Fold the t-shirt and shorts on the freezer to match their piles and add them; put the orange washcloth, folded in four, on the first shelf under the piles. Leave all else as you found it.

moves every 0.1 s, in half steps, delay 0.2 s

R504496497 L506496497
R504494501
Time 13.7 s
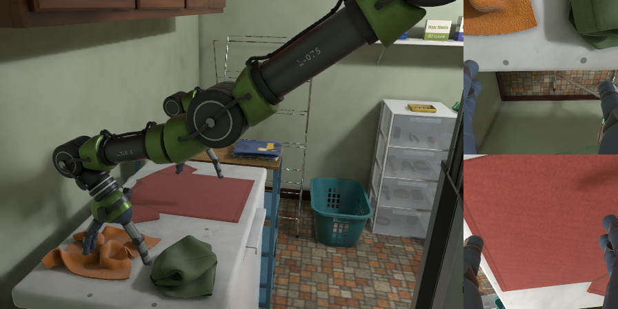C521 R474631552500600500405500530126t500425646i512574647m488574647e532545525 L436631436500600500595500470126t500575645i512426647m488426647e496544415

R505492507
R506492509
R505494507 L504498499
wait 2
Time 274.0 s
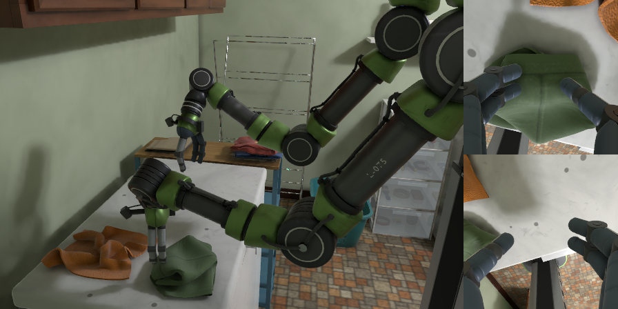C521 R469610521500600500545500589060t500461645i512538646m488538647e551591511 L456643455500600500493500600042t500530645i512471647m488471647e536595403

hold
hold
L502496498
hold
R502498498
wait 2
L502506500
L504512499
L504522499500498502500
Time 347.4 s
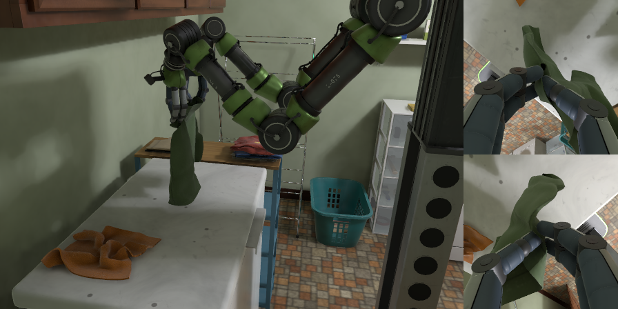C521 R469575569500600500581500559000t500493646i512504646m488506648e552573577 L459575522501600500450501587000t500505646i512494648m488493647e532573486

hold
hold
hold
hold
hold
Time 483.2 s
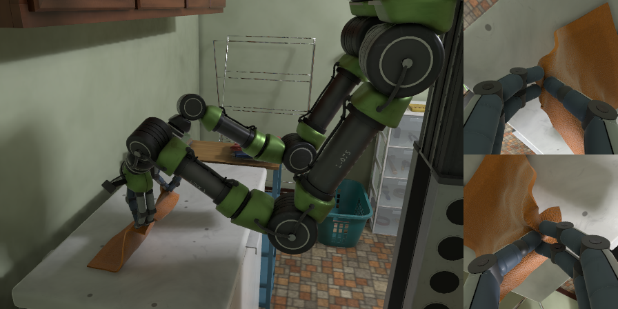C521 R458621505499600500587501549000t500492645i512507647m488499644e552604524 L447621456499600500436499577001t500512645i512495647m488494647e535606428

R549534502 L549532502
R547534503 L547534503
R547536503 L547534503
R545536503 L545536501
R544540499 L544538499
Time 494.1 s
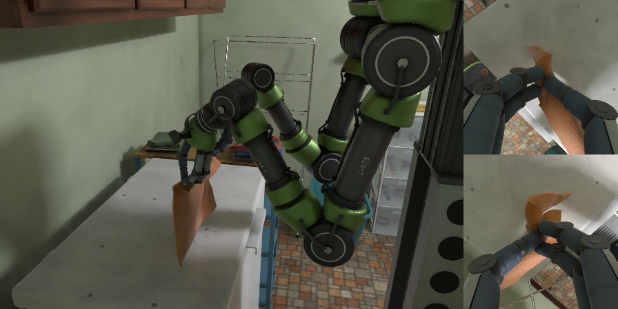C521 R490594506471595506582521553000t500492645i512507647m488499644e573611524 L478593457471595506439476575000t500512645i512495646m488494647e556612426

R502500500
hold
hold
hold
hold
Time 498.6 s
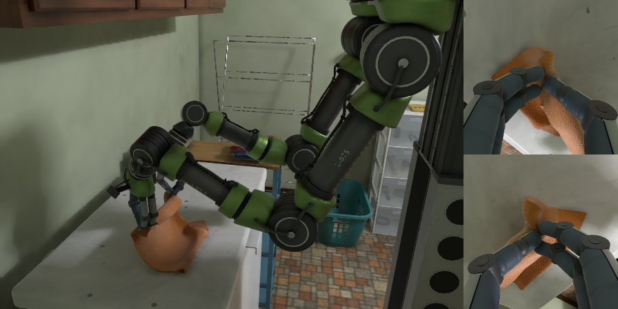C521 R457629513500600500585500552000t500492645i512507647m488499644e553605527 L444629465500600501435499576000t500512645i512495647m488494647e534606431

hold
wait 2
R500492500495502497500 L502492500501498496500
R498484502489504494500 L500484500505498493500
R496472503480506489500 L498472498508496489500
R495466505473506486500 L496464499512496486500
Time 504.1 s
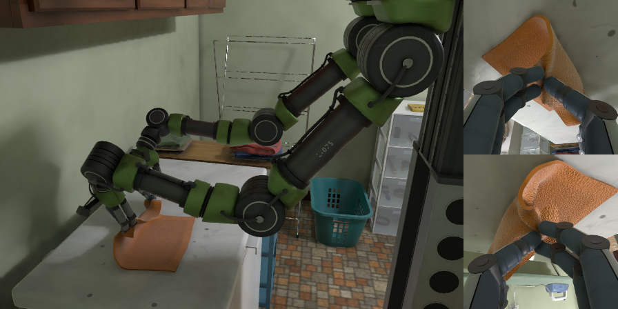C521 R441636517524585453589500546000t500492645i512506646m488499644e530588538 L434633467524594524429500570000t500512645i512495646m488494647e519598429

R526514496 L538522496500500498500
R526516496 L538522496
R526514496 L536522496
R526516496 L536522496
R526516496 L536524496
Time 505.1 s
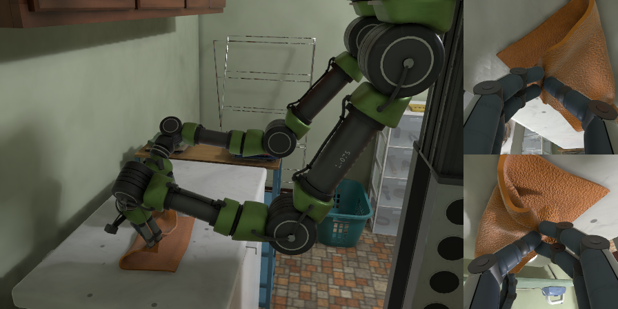C521 R451644515524585453589500546000t500492645i512506646m488499644e540596537 L450643465524594525428500570000t500512645i512495646m488494647e534606427

R516514497 L520518497
hold
L506504499
hold
hold
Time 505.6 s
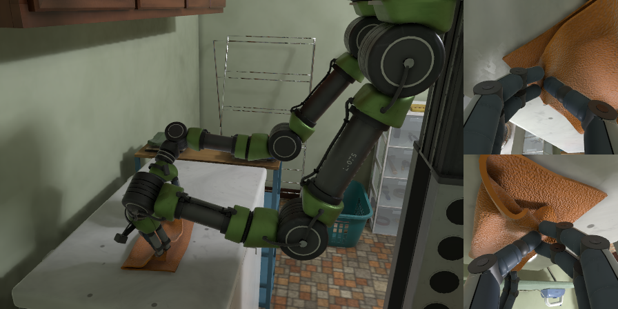C521 R455647515524585453589500546000t500492645i512506646m488499644e543598537 L454648464524594525428500570000t500512645i512495646m488494647e538608426

hold
R504498499506500499500 L502498500496502503500
R504498499512498500500 L504500501492502503500
R506498497522494500500 L504502501487504504500
R506500497529492501500 L506502501483506505500
R506500497533492501500 L504502501479508507500
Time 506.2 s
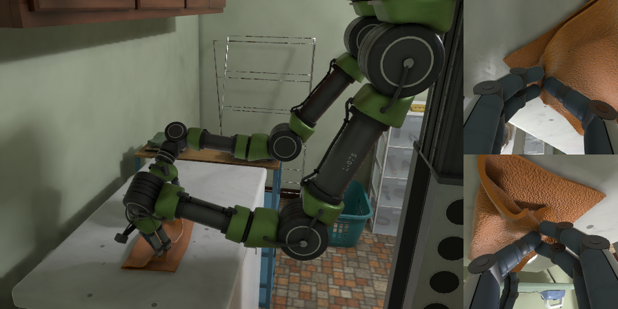C521 R455647515525587457588498547000t500492645i512507646m488499644e543598536 L454648464523595522429501570000t500512645i512495646m488494647e538608427

R508500497535492500500 L504502501479508507500
R508500497535492500500 L504504501477506508500
R508500497536492500500 L506504501479506505500
R506502497536492500500 L506504501479506507500
R505502495536492500500 L507504503479508507500
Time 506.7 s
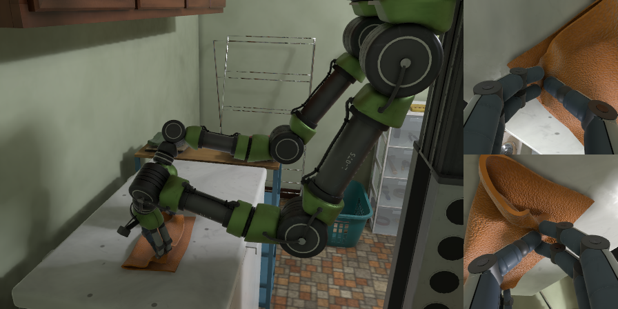C521 R456648515526595481585486550000t500492645i512507647m488499644e543599530 L454649464520598506432509573000t500512645i512495647m488494647e539608429

R505502495535490500500 L506504501477508508500
R508500497534492499500 L506504501479508505500
R506500499528492499500 L506504501483506505500
R504500499522494500500 L504502501487504504500
R504500499
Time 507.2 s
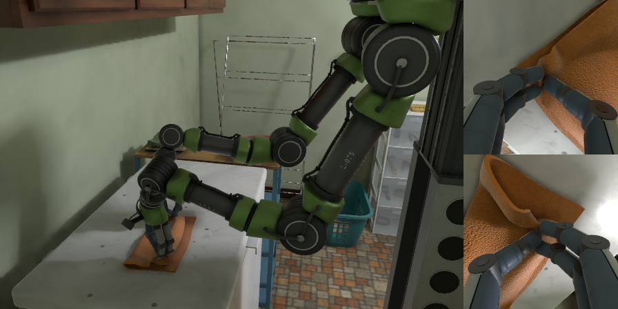C521 R457648515527596508582473550000t500492645i512507647m488499644e542598525 L455650464515598489436518575000t500512645i512495647m488494647e540608431

R504498499506498501500
L502498500498500500500
hold
R502500502
Rt500514493 Lm500514493
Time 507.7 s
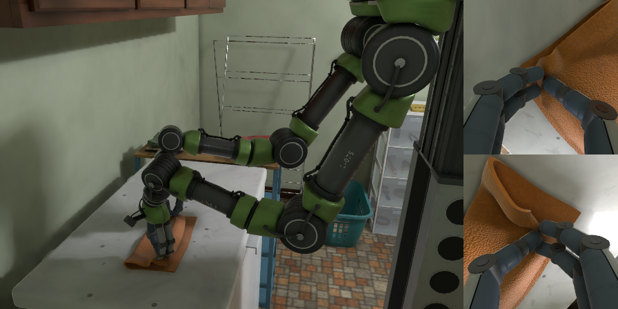C521 R457648514526595516581469550000t500492644i512507647m488499644e543598524 L455651464513598484437521575000t500512645i512495647m488494647e540608432

Rt500506496i500494496m500502499 Lt500492496i500505497m500506496
Rt500490500i500509499m500515502 Lt500506500i500489500m500490499
Rt500481501i500519499m500521502 Lt500516501i500480500m500481500
Rt500478502i500521500m500525503 Lt500518501i500478500m500478500
Rt500485501m500519501 Li500484500m500484500
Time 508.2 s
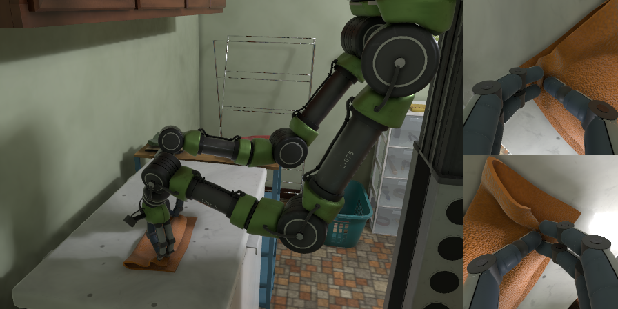C521 R457648515526595516581469550002t500489644i512510646m488505645e543598524 L455651464513598484437521575005t500513644i512491646m488491646e540608432

Rt500494500i500507500 Lt500506500i500492500m500493500
Ri500502500m500505500 Lt500501500m500498500
hold
hold
hold
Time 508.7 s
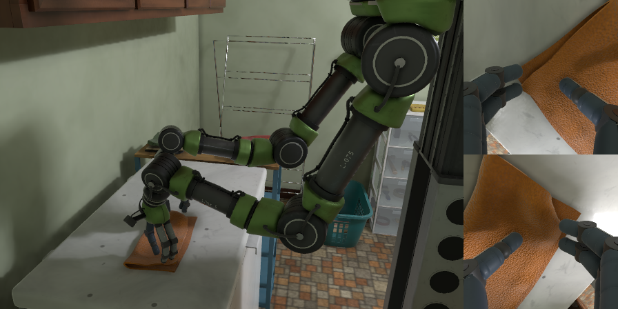C521 R457649515526595516581469550040t500471645i512528646m488528647e543598524 L455651464513598484437521575040t500529646i512472647m488472647e540608432

hold
hold
L502500500
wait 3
R502488500 L504488499
R504478501 L504474497
R505464503 L505456495
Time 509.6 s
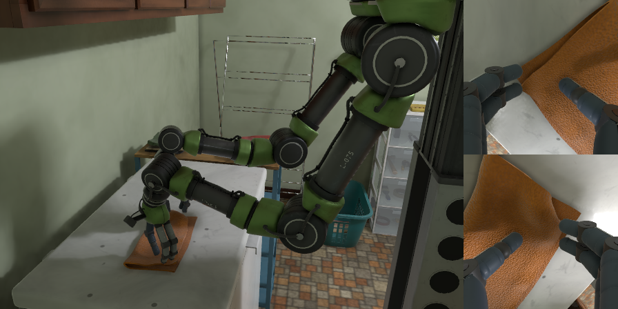C521 R457648515526595516581469550040t500471645i512528646m488528647e543598524 L455651464513598484437521575040t500529646i512472647m488472647e540608432

R508456509498498500500 L505448493502502502500
R513456518493488505500 L510450484507508503500
R521460529490478512500 L514458475509516505500
R526468538486470514500 L517464469511520506500
R529468542484468517500 L519466467513522508500
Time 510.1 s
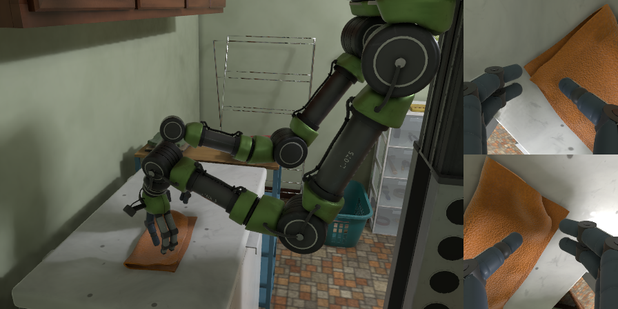C521 R459640517522596514579473555040t500471645i512528646m488528647e545600525 L456641462511598486439517578040t500529646i512472647m488472647e540608431

R529470542484468517500 L517466467513522508500
R527472542484468517500 L517468467513524508500
R525472541484468515500 L515468467511522506500
R525472541484468515500 L517470467511522506500
R522476535486474512500 L514474471511518504500
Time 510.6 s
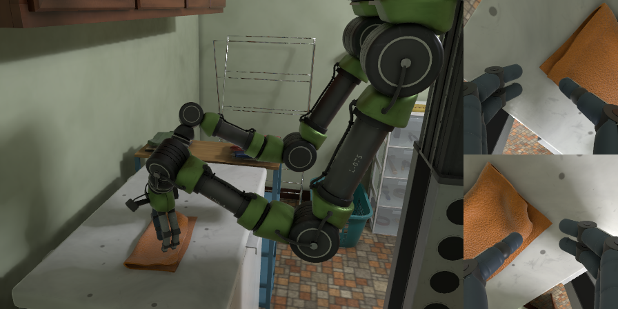C521 R464634526507600507565490575040t500471645i512528646m488528647e553604531 L460634455503600495453506588040t500529646i512472647m488472647e545610426

R519482527489480510500 L513478478509514505500
R512488514495488505500 L506486487505508503500
L505494495
hold
hold
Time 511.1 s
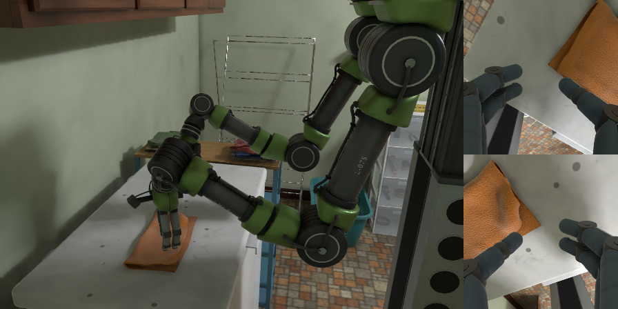C521 R467630531500600500554500584040t500471645i512528646m488528647e556606535 L462630450500600500462500592040t500529646i512472647m488472647e547611424

R495502485500496500500t500495500i500504500m500505500 L511496494500502500500
R489504467500490500500t500488500i500512500m500512500 L520494487
R478508441500482500500 L535488476500504500500
R471512424500476500500 L544486469
R467514410500472500500 L549484464500504500500
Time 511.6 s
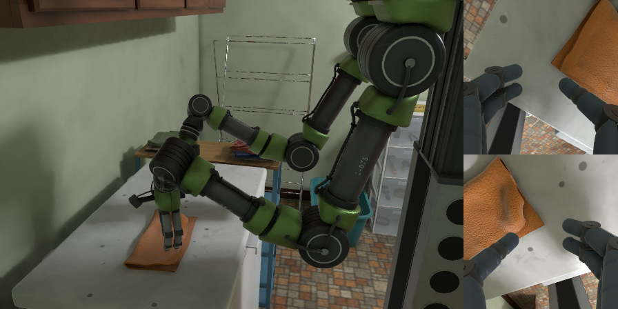C521 R465631527500600500550500587057t500462645i512536646m488536647e554605533 L464629449500600500463500593040t500529646i512472647m488472647e549611424

R467516408500470500500 L550484461500504500500
R465514408498470500500 L551482463500506500500
R467518410498470500500 L555482463500506498500
R470530416500472500500 L565482463500506498500
R473544423500474502500 L575482463500506498500
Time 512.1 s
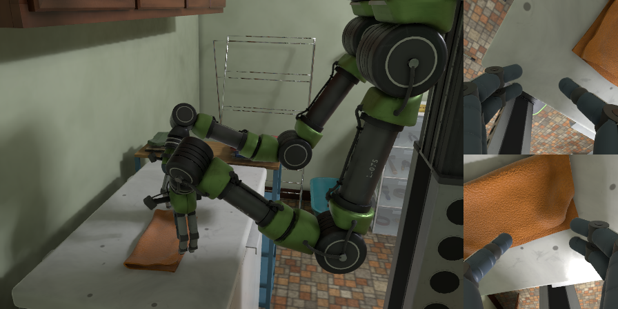C521 R457635507501600500529500596063t500459645i512540646m488539647e546601527 L475626441500600500466499594040t500529646i512472647m488472647e557613422

R480548438500478502500 L572484468500506500500
R486540454500482500500 L559486476
R492522473 L536492486
L517496495498502498500
hold
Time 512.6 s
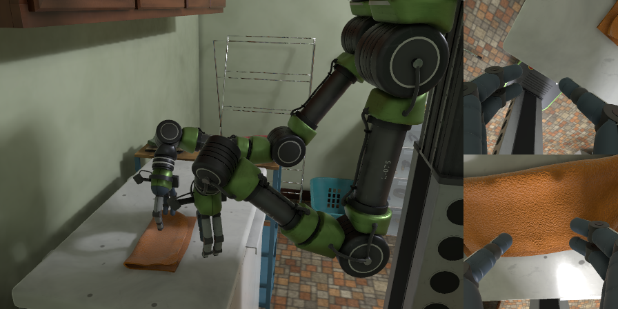C521 R453644494501600501514499599063t500459645i512540646m488539647e540596522 L488623434500600501469499595040t500529646i512472647m488472647e567614421

R502498502
L502498502500500500500
hold
hold
R502504500 L502500500
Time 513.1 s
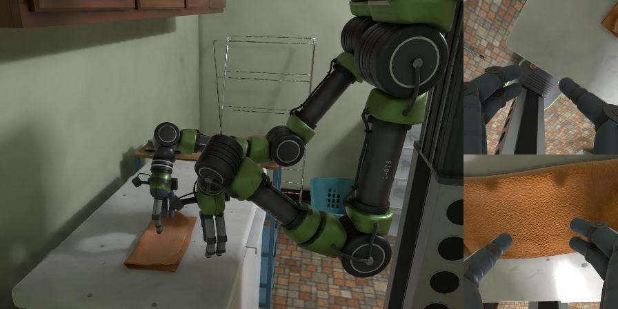C521 R452644493501600501514499599063t500459645i512540646m488539647e540596522 L489623434500600500470500595040t500529646i512472647m488472647e567614421

R500512500500500502500
R500524500
R502532502
R502538502 L502498502
R500536500
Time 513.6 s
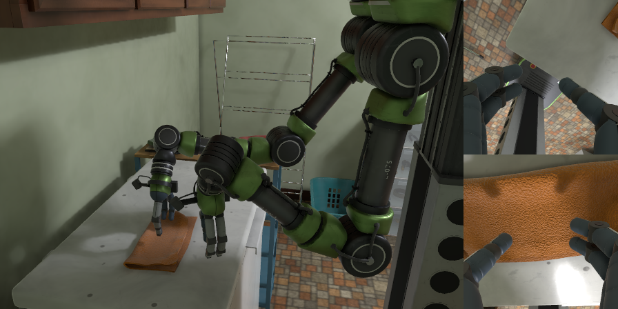C521 R452647493500600501514499599063t500459645i512540646m488539647e540597522 L489623434500600500470500595040t500529646i512472647m488472647e567614421

R500530500
R500522500
R502514500
hold
hold
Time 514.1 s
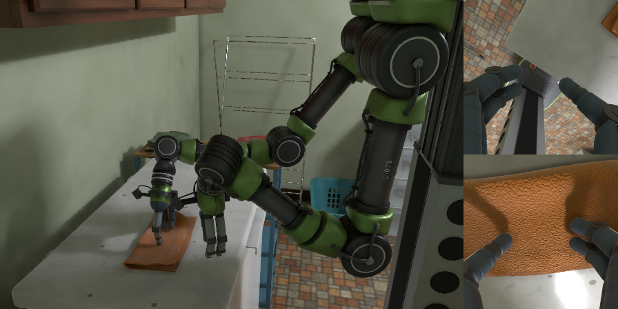C521 R452654493500600501513499599063t500459645i512540646m488539647e540596522 L489623434500600500470500595040t500529646i512472647m488472647e567614421

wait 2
R502500502
R502504502
R502506502
R502508502
R502506502
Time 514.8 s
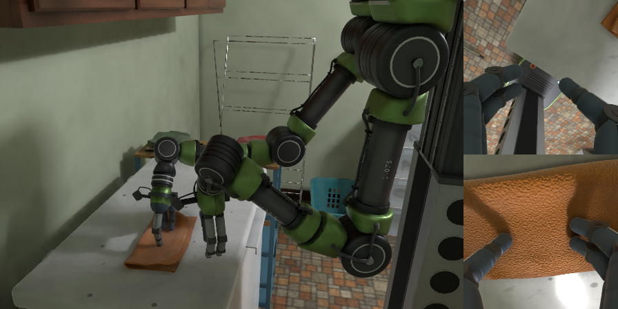C521 R452655493500600501514499599063t500459645i512540646m488539647e540596522 L489623434500600500470500595040t500529646i512472647m488472647e567614421

hold
Rm500501500
R502504502
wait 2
Rt500499501i500501501
hold
Rm500502501
R502506502
Rt500499500
hold
Rt500504500i500496500m500496500
R504504501t500505500i500495500m500495500
hold
Rt500505500i500495500m500495500
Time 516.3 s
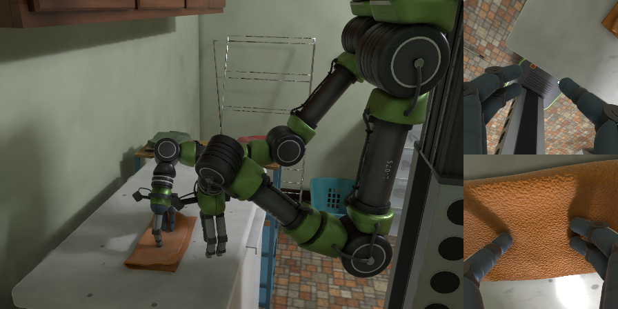C521 R452655493500600501514499599062t500460646i512539647m488539647e540596522 L489623434500600500470500595040t500529646i512472647m488472647e566614421

Rt500505500i500495500m500495500
Rt500505500i500495500m500495500
Rt500505500i500495500m500495500
Rt500506500i500495500m500495500
Ri500495500m500495500
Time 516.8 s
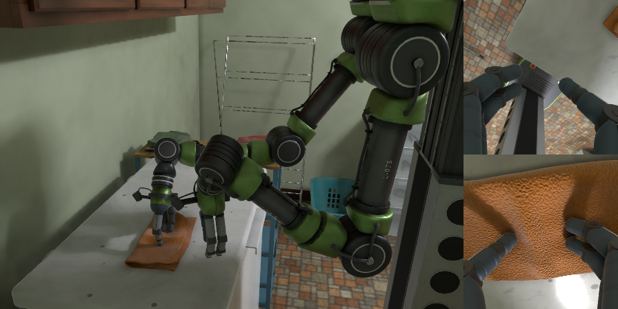C521 R452655493500600501514499599052t500465646i512534647m488534647e540596522 L489623434500600500470500595040t500529646i512472647m488472647e566614421

Rt500506500i500494500m500495500
Rt500506500i500494500m500495500
Rt500506500i500494500m500494500
R502504502t500506500i500494500m500494500
Rt500506500i500494500m500494500
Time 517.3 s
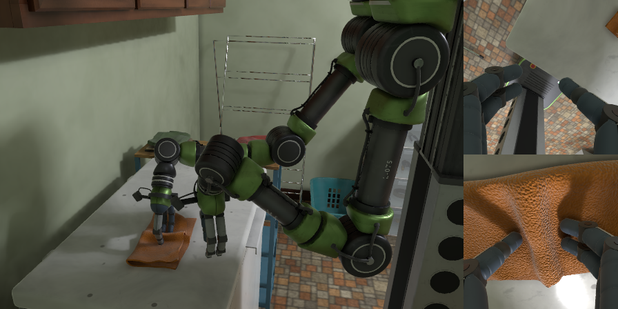C521 R452655493500600501514499599038t500473646i512527647m488528647e540596522 L489623434500600500470500595040t500529646i512472647m488472647e566614421

Rt500506500i500494500m500495500
Rt500506500i500494500m500495500
Rt500506500i500494500m500495500
Rt500506500i500494500m500494500
Rt500506500i500494500m500494500
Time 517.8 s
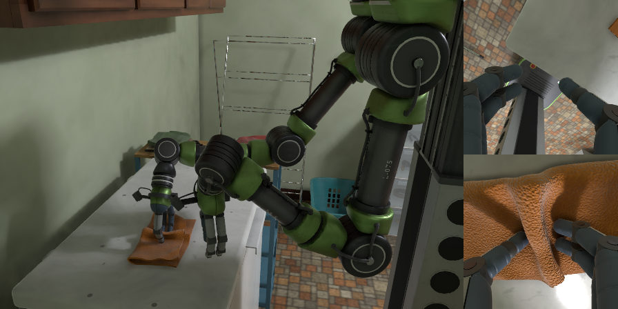C521 R452655493500600501514499599024t500480646i512520647m488521647e540596522 L489623434500600500470500595040t500529646i512472647m488472647e566614421

R504504499t500507499i500493499m500494499
Rt500502499i500493499m500493499
Ri500493499m500493499
Ri500493499
Rm500494500
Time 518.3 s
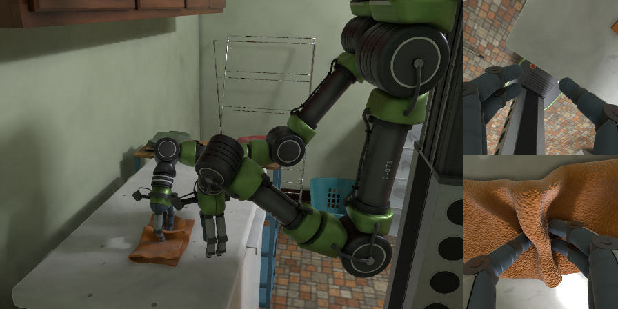C521 R452655493500600501514499599015t500484646i512516647m488517647e540596522 L489623434500600500470500595040t500529646i512472647m488472647e566614421

Ri500493499m500494499
Ri500493499m500493499
Rt500501500i500493499m500493499
R502504500t500501500i500495499m500493499
Rt500505499i500494498m500495498
R504504499t500513495i500489495m500490495
Rt500520491i500483492m500485493
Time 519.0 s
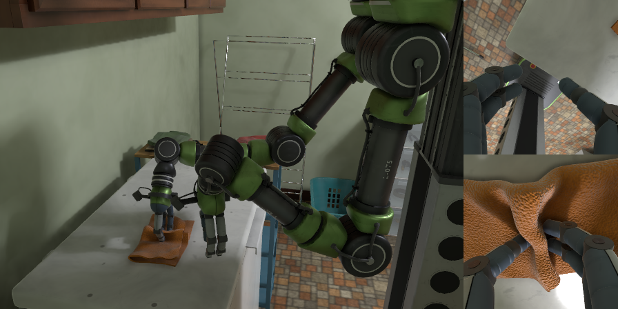C521 R452655493500600501514499599012t500482646i512511648m488512648e540596522 L489623434500600500470500595040t500529646i512472647m488472647e566614421

Rt500520491i500483492m500484493
hold
Rm500486494
R502504502
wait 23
R502492502
R504482501
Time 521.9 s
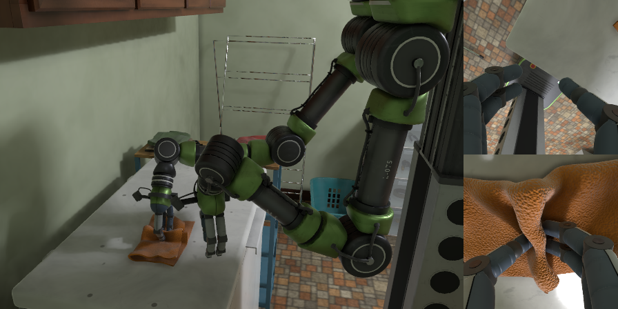C521 R452655493500600501514499599007t500485644i512510647m488510646e540596522 L489623434500600500470500595040t500529646i512472647m488472647e566614421

R504466501500498502500
R504450501
R502440502
R502436502
R502438502498500498500
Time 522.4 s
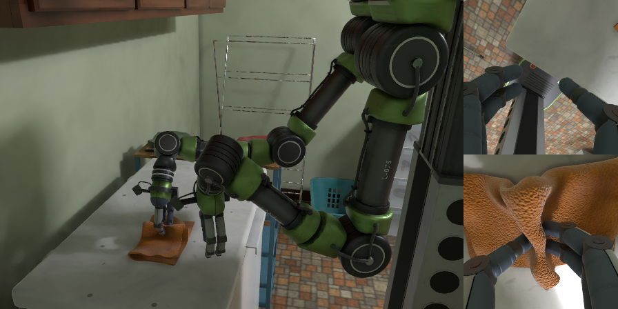C521 R452648493499600501513499599007t500486644i512510647m488509646e540597522 L489623434500600500470500595040t500529646i512472647m488472647e566614421

R503438504
R503438504
R503436504
R503436504
R503438506
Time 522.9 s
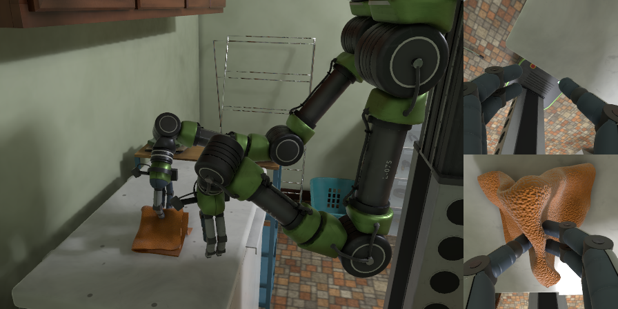C521 R452633494500600500513500599007t500486644i512510647m488509646e539596522 L489623434500600500470500595040t500529646i512472647m488472647e566614421

R503440506
R503440506
R503448504
R503460504
R504476501
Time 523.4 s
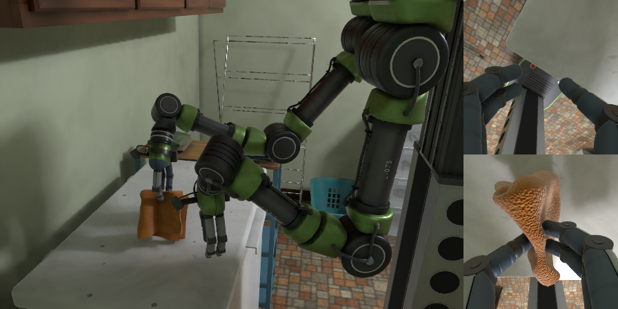C521 R452621495500600500513500599007t500486644i512510647m488509646e536594522 L489623434500600500470500595040t500529646i512472647m488472647e567614421

hold
hold
hold
hold
hold
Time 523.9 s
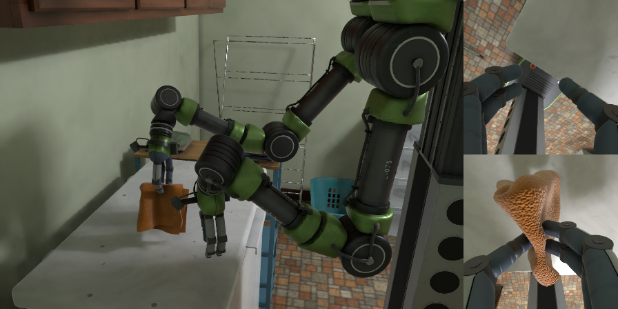C521 R452619495500600500513500599007t500486644i512510647m488509646e535593522 L489623434500600500470500595040t500529646i512472647m488472647e567614421

hold
hold
hold
hold
hold
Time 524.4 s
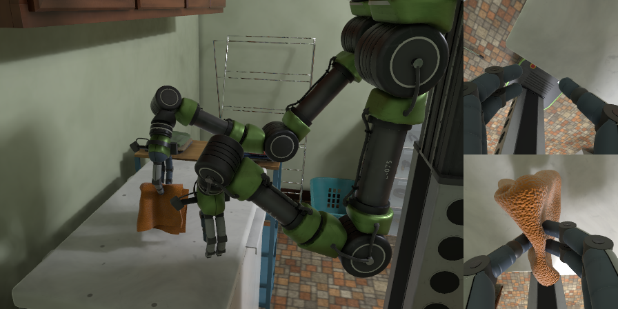C521 R452619495500600500513500599007t500486644i512510647m488509646e535593522 L489623434500600500470500595040t500529646i512472647m488472647e567614421

hold
hold
hold
hold
hold
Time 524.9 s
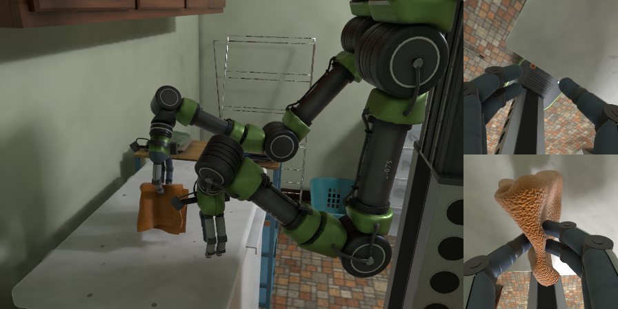C521 R452619495500600500513500599007t500486644i512510647m488509646e535593522 L489623434500600500470500595040t500529646i512472647m488472647e567614421

hold
hold
hold
hold
hold
